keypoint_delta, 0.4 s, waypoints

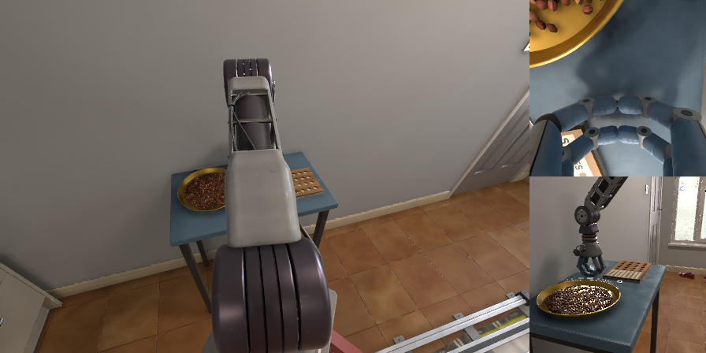R -53 695 812, 6 100 1, -9 0 100, 0, tips 18 -8 131, 18 8 130, -18 6 130, -18 -6 130. Head -69 42. Camera 707, 0 66 75, 100 0 0

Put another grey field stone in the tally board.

R560468491490501501505501490t500502498i500496498m500496498r500503499
